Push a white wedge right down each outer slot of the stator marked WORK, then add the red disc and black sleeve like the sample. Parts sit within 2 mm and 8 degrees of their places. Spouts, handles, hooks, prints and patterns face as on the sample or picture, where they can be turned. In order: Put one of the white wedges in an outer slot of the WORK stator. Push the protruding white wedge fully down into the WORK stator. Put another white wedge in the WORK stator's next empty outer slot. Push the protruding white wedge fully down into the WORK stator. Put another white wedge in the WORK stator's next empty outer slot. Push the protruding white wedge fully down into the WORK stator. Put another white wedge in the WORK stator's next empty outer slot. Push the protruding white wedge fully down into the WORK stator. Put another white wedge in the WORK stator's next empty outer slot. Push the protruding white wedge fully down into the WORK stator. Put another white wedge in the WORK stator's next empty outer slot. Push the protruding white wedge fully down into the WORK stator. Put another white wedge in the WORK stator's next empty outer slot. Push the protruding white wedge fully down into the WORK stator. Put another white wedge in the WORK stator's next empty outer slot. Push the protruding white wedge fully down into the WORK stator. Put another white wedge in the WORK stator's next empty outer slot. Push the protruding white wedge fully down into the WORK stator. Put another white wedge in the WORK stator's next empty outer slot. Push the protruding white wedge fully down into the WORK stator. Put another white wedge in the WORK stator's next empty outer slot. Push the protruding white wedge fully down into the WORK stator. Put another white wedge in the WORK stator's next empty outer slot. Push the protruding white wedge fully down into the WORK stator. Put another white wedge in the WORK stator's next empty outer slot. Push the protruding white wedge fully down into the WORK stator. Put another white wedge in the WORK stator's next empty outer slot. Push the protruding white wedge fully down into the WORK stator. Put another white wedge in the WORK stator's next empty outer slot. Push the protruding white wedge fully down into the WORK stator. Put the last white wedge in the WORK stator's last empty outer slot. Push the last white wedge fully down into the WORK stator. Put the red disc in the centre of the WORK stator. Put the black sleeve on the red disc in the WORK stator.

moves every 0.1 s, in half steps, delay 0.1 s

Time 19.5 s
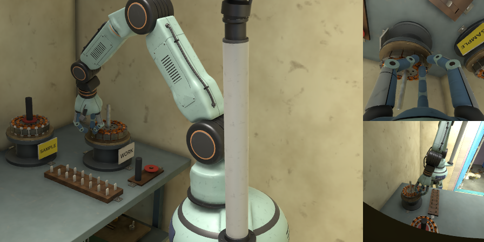C521 R431663635500595531415484550020t500481648i515508646m484506647e482550571

R502528499t500503499
R501510497490506498500m506501501
R498490496488510499500t500503498m506501501
R491474495487512501500t500500499m506501499
R484466490490512502500t500499500m501501499
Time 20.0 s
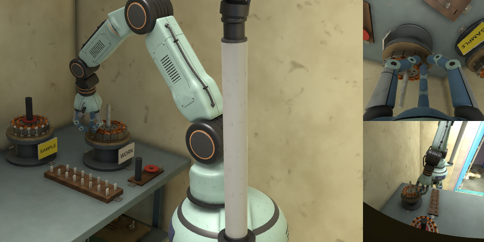C521 R431660634502597525418487556015t500484646i515508646m489507648e482549571

R468484473489516501500m497501499
R448512458489518501500m495501499
R437538454487522501500
R435552451486524504500
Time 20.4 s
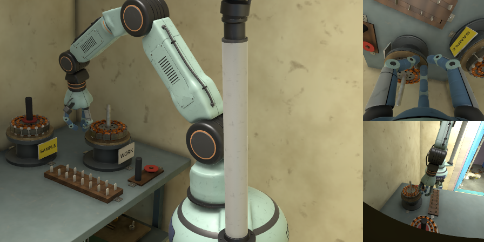C521 R423660627504598518425491566018t500483646i515508646m487508647e479551571

R438560452486524504500
R441564454487524506500
R446572459487524506500
R453574465487524506500
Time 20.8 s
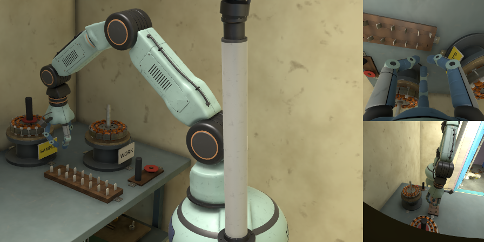C521 R407675616503600506441497581019t500483646i515508646m485509647e466565573

R472570478490520507500
R488566488492516506500
R497550497495510504500
R499532503
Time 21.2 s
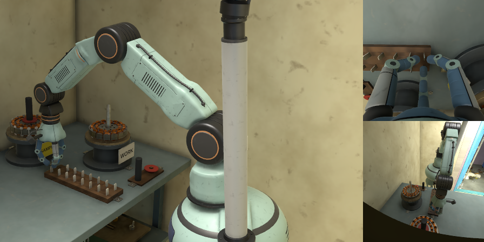C521 R403688612501600500451500587019t500483646i515508646m485509647e461572575

R502516499
R502506499
hold
hold
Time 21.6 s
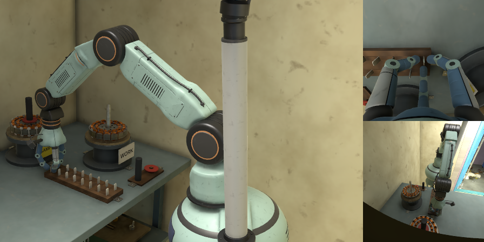C521 R403691612500600500452500588019t500483646i515508646m485509647e460574576

Rt500505501i494497499m504497500
hold
Rt500506501m505497500
Rt500508498i494497498
Ri494496498
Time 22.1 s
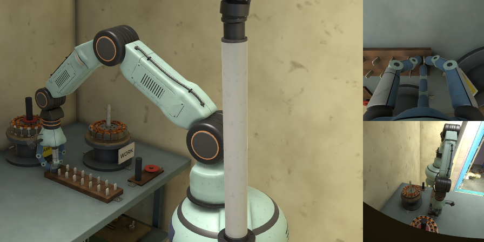C521 R403691612500600500452500588009t500487647i510506646m488506647e460574576

Ri494496498
Rt500505499i494496498
Rt500507498i493495497
Rt500509497i493494496
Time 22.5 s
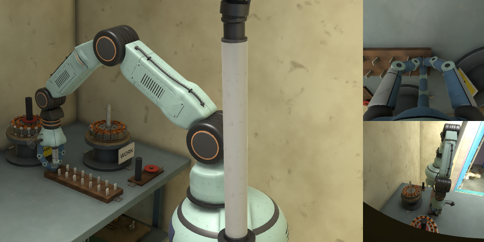C521 R403691612500600500452500588003t500491647i506504645m490505647e460574576

Rt500509496i492493495
Rt500509495i493492495
Rt500508494i494490494
R500498500
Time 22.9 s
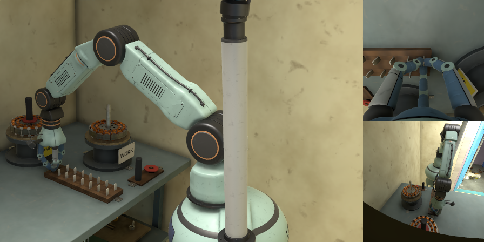C521 R403691612500600500452500588001t500493647i506505646m490506647e460574576

R500480500500498500500
R501456502500494500500
R503430505500482500500
R510414511500470500500
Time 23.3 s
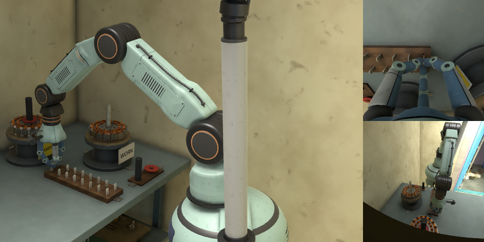C521 R403686613500600500450500587001t500493646i506505645m490506647e462571576

R522410527500464500500
R536420545499462498500
R547430558499462498500
R552438564500462500500
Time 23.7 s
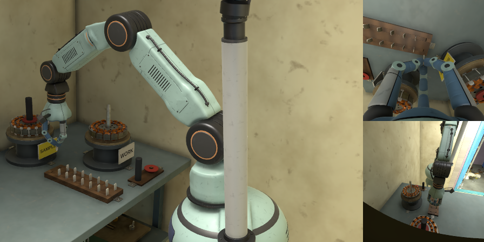C521 R409666620500600500427500569001t500493646i506505645m490506647e472560576

R555450567500462500500
R558462572500462500500
R560478576499464498500
R558490572501466497500
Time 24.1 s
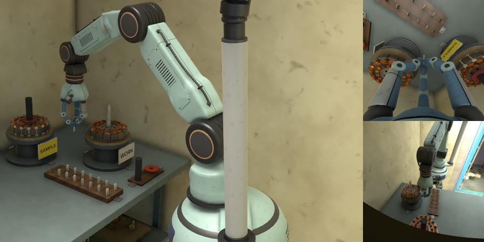C521 R422656635499600500411499545001t500493646i506505645m490506647e479557581

R546500556502472499500
R531504538500480500500
R516504519
R505502506502498499500
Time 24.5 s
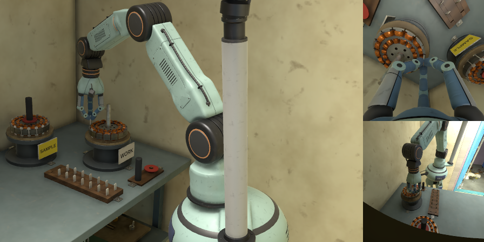C521 R431656646500600499404500528001t500493646i506505645m490506647e482558586

hold
hold
R497500497502498499500
R491502495
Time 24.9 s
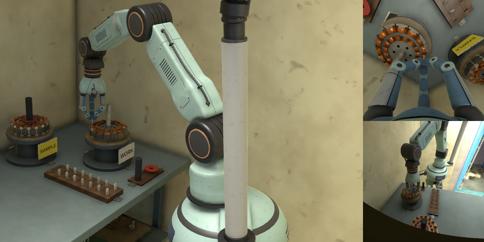C521 R431656646500600500404500528001t500493646i506505645m490506647e482558585

R490504493501498497500
R491506495501498497500
R497510499
R503512501
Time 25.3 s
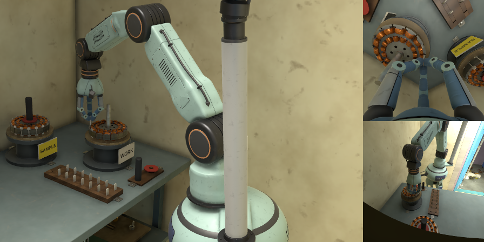C521 R429656645501600501403501526001t500493646i506505645m490506647e481559585

R503512501
R501512502
R500514500
R497516499
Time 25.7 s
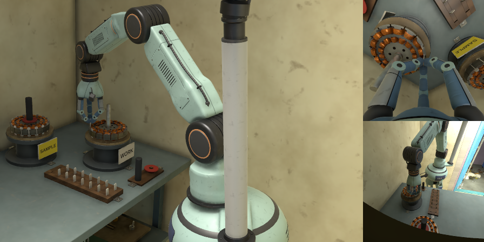C521 R430659645501600502403501526001t500493646i506505645m490506647e480560585

R497518499
R497518499
R498512501t500501501i494494497
R500504500i495493497
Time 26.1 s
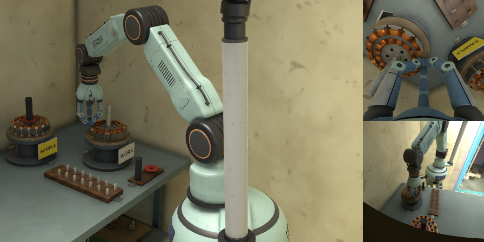C521 R429661645501600502403501526001t500493645i505505644m490506647e479561586

R500504500t500503501
Ri495491495
Rt500506498i494490494
Rt500506496
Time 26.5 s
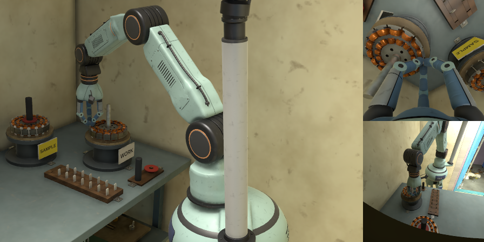C521 R429661645501600502403501526001t500492648i506504645m490506647e479560586

Rt500501498i497497498
R500504500500502500500t500501500i499499500
R500502500503506501500t500499501i501501500m499501500
R499492498507518501500t500497501i503501500m497502500
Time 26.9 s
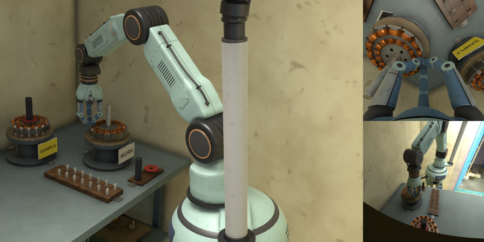C521 R429661645501600502404500528003t500492647i506505645m490506647e480560586

R498484496513530500500t500495500i504502500m495503500
R497478493515534500500t500489499i510504501m495503500
R497478488515534500500i507503501m497502500
R496484486515536500500t500495499i505502501
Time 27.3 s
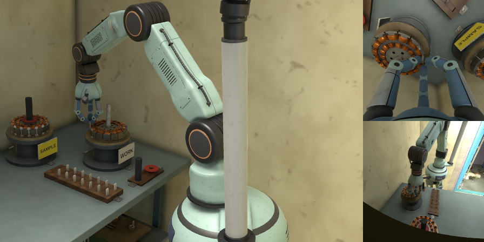C521 R429658644502599511412497547015t500484647i512507645m486508647e480557582

R495488485513536500500
R495494485513536500500t500502500
R495498485515534500500
R497504488513530499500
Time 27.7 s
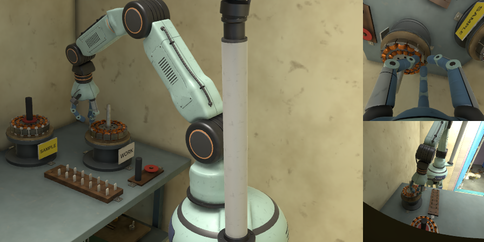C521 R428655642507598521428490568019t500482647i515509646m485509647e480554577

R497506495511526499500i500500501
R499508498506516499500
R500512500
R500514500
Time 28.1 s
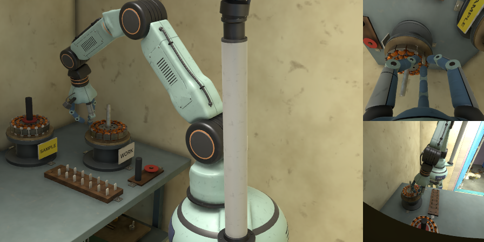C521 R428657640511596525439486578019t500483647i515509647m485509647e478554575

R500516500
R500520500
R500524500
R502528499
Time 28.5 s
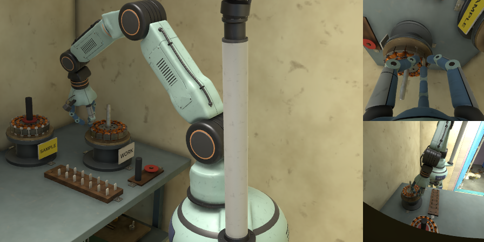C521 R428659641511596526439485578019t500483647i515509647m484510646e477555576

R502530499
R500528500m501499502
R500528500
R500528500
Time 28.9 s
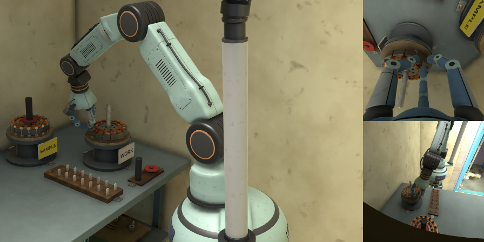C521 R428662641511596527439485578019t500483647i515509647m484508646e476556576

R502526499
R502528499
hold
Rm501500503
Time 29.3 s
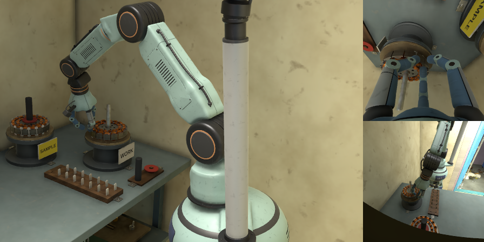C521 R428663641511595528439485578019t500483647i515509647m484508645e476557576

hold
R502522499m502501503
R500504500492502502500
R499482498488504503500
R494470492489504505500m502500502
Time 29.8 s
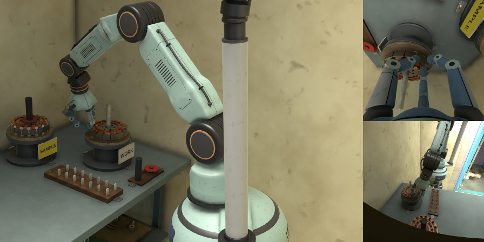C521 R428662640511596525440486579019t500483647i515509647m484509648e476557576

R487468477491504504500m500499499
R478494453489506505500
R468526436487506506500
R467554434485506507500m499500499
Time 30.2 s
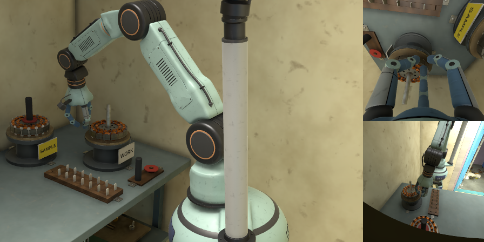C521 R423660631508598516444491582018t500483647i515509647m485508647e476555574

R471574437484508508500
R477586447484510508500
R480588456486508509500
R487586471488506508500
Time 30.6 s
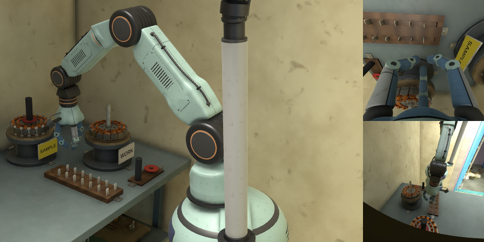C521 R418675620504600506449497586019t500483647i515509647m485508647e472560574

R493576485490506507500
R498552496
R502536499
R502518499
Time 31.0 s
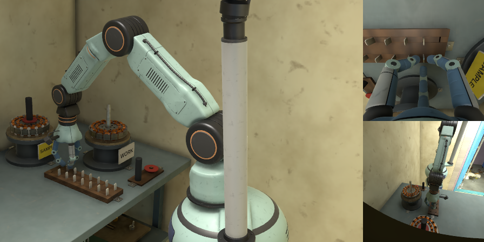C521 R416690617500600501452500588019t500483647i515509647m485508647e467567578

hold
hold
Rt500506500i496498500m505498500
Ri494496498
Rt500507500i494496498m505498500
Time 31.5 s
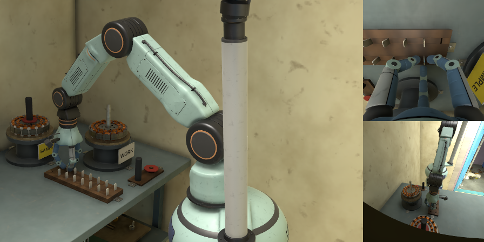C521 R416691616500600501452499588015t500485647i514508647m486508647e466569579

Rt500507499i493496498
Ri493496498m501499500
Ri493496498
Rt500505498i492495496
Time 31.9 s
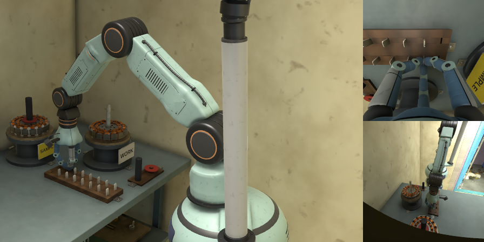C521 R416691616500600501452499588003t500492647i507505646m490506647e466569578

Rt500507497i492494495
Rt500508496
Rt500509495i493493495
Ri493492495
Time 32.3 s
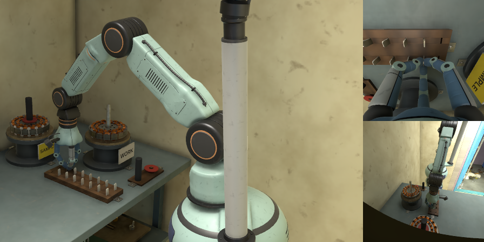C521 R416691616500600501452499588002t500493647i506505645m490506647e466569578

Rt500509494i494490494
R499496503
R498480501
R500460500500498500500
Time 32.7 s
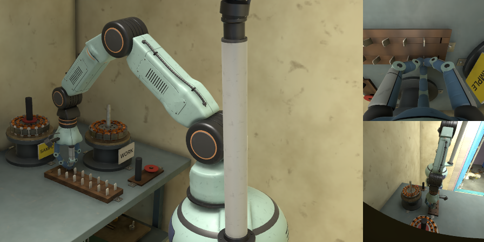C521 R416690617500600501452500588002t500493646i506505645m490506647e466569579

R503434501500490500500
R503412507500484500500
R508400518499482498500
R512400530497480499500
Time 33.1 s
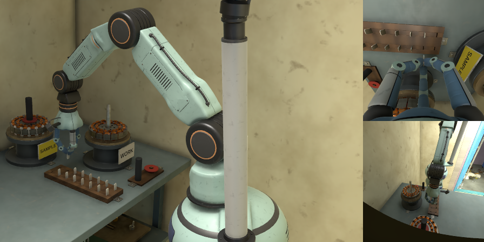C521 R417671618500600501443499582002t500493645i506505645m490506647e473559575

R518410544498478501500
R526422561500478500500
R533446575499480498500
R536472587499480498500
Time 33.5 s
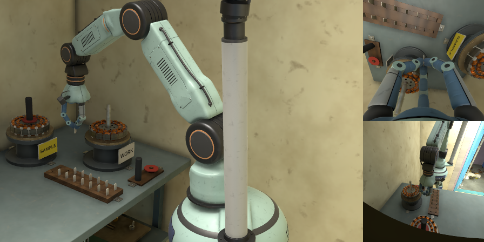C521 R421655629500600500432500573002t500493645i506505645m490506647e478555576

R539496594500480500500
R538512586502482499500
R528512566502486499500
R518508543502492499500
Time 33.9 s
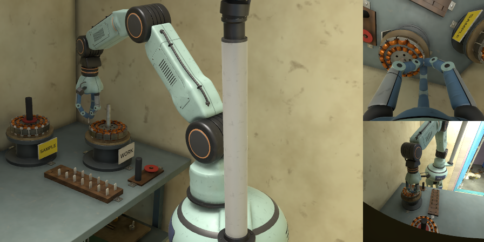C521 R430655648500600500422500563002t500493645i506505645m490506647e481559585

R509506520500496500500
R503502507
hold
R499500498502500499500
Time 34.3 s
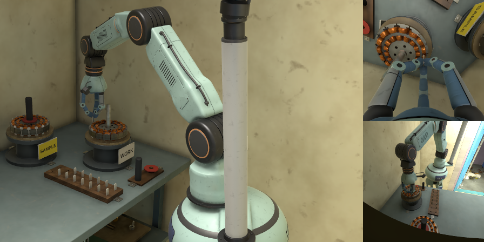C521 R431656652500600500420500561002t500493645i506505645m490506647e481561589

hold
hold
R496502500503500503500
R492502502505500506500
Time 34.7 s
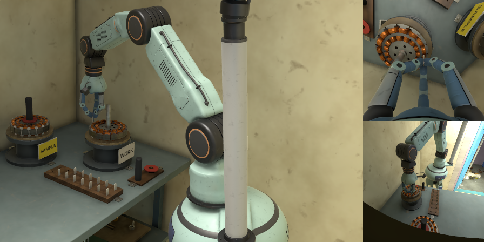C521 R431656651500600501420500560002t500493645i506505645m490506647e481561589

R491504500504500505500
R492506502503500503500
R496510500
R502512499
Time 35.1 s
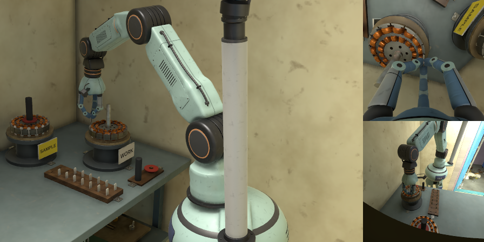C521 R429657652497600504420496560002t500493645i506505645m490506647e481560588

R504512500
R503510501
R498514501
R497516499
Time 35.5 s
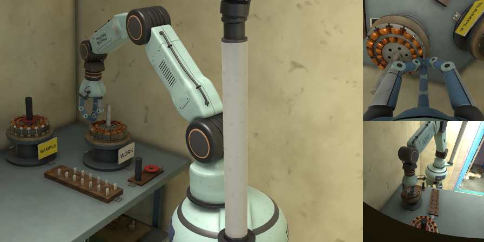C521 R430659652497600504420495560001t500493645i506505645m490506647e481561588

R497518499
R498520501t500500501i495495498
R498514501t500501501i494493496
R498506501i494492496
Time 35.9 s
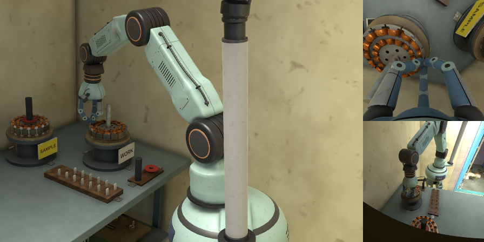C521 R429661652497600504420495560002t500493646i506505645m490506647e480562589

R500506500t500503501i494490495
Rt500504500
Rt500505499i495489494
hold
R498508501500502500500t500500499i497497498
R498506501i499499500
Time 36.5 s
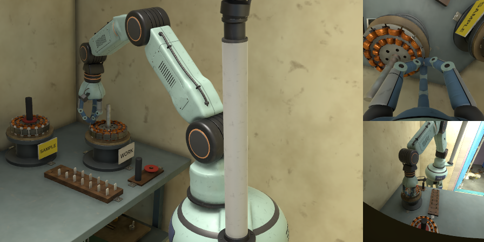C521 R429661652497600504420495560002t500493647i506505645m490506647e480562589

R500504500502506499500t500499500i501501500m499501500
R499494498505518496500t500497500i503501500m497502500
R497486497510530493500t500495501i504502500m495503500
R495480494512536492500t500489500i509504500m494503500
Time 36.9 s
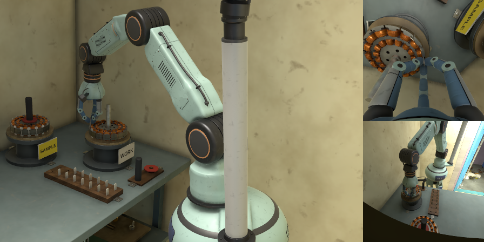C521 R429661652499600506425495566005t500491647i508506646m489507647e480561588

R493478490512536492500t500489499i506503501m497501500
R490480489512536492500t500494499
R488486488512536492500t500499500
R488496488511536490500t500502500
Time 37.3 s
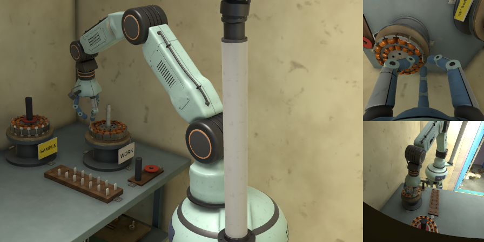C521 R428656650507599514445492583020t500480647i514509646m484509647e478560584

R490502489511536490500
R494504492510532493500
R496504495509526496500
R497508499505514497500
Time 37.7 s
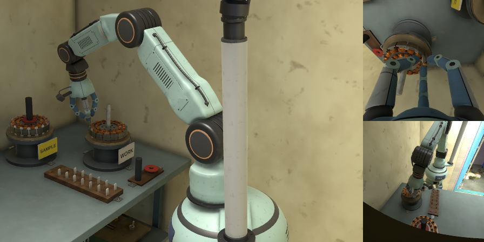C521 R426656648517597519468488594019t500482647i515509647m485508647e474562582

R499512498
R500514500
R500516500
R500520500
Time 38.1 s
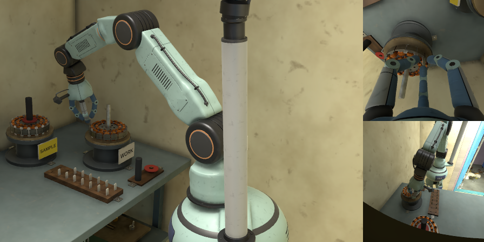C521 R426658648519596520473486595019t500482647i515509647m485508646e473564582

R500526500m500500501
R500530500
R500532500
R502534499m502499501
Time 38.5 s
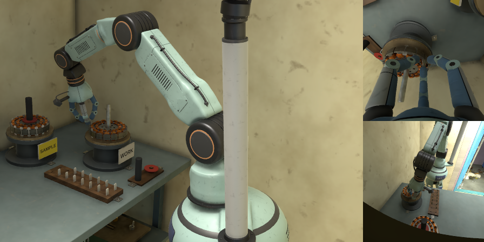C521 R426659648520596521473485595020t500482647i515509647m483509646e472564582

R501534502
R501530502
R500528500m502500502
hold
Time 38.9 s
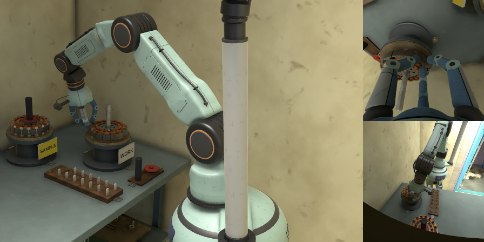C521 R426663648520596521473485595019t500483646i515509647m484508645e471566583

R500528500
Rt500502499i497497498m502500500
Rt500506498i492494496m507497498
R500524500t500510495i488492493m511494495
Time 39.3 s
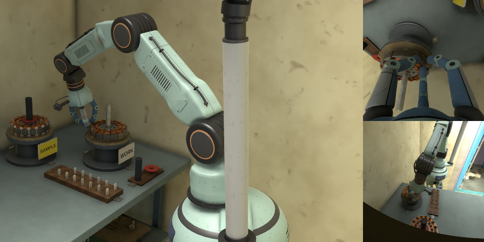C521 R426663648520596522473484595019t500483646i514509646m484508645e471566583

R498502501493498503500t500512494i486492492m515492494
R496480500492496506500m516491493
R491466491493494508500t500507497i495497497m510494496
R489464472494494507500t500492504i511507506m493504505
